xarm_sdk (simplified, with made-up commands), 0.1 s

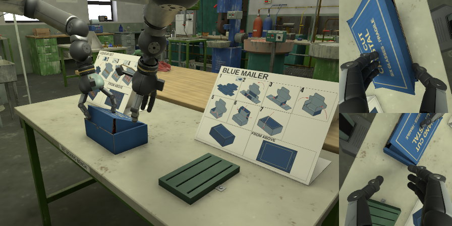R 465 -173 940, 3 35 -94, 84 50 21, 55, tips 0 -37 145, 23 36 147, 0 36 146, -23 35 147. L 448 45 887, 9 -27 -96, -88 42 -21, 75, tips 0 47 145, 23 -46 147, 0 -46 147, -23 -46 147. Base. Camera -26 -822 1220, 65 68 -33, 72 -69 -1
right.set_servo_cartesian([465.1, -172.9, 939.6, 167.4, -16.0, 124.5])
right.set_gripper_position(373)
right.move_thumb(0.0, -37.2, 145.1)
right.move_index(23.0, 35.9, 146.8)
right.move_middle(0.0, 35.8, 146.5)
right.move_ring(-23.0, 35.5, 146.6)
left.set_servo_cartesian([448.3, 45.3, 886.8, -167.9, -11.4, -118.1])
left.set_gripper_position(508)
left.move_thumb(0.0, 46.9, 145.3)
left.move_index(23.0, -45.6, 146.7)
left.move_middle(0.0, -46.2, 146.6)
left.move_ring(-23.0, -46.3, 146.5)
base.move(0.0, 0.0, 0.0)

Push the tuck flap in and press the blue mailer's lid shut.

right.set_servo_cartesian([456.2, -196.0, 952.1, 167.7, -16.1, 124.5])
right.set_gripper_position(372)
right.move_thumb(0.0, -36.4, 145.0)
right.move_index(23.0, 35.8, 146.7)
right.move_middle(0.0, 35.7, 146.5)
right.move_ring(-23.0, 35.8, 146.6)
left.set_servo_cartesian([447.6, 45.4, 884.9, -168.6, -11.5, -118.0])
left.set_gripper_position(494)
left.move_thumb(0.0, 45.8, 145.4)
left.move_index(23.0, -44.3, 146.5)
left.move_middle(0.0, -45.0, 146.8)
left.move_ring(-23.0, -45.0, 146.7)
base.move(-0.1, 0.0, 0.0)
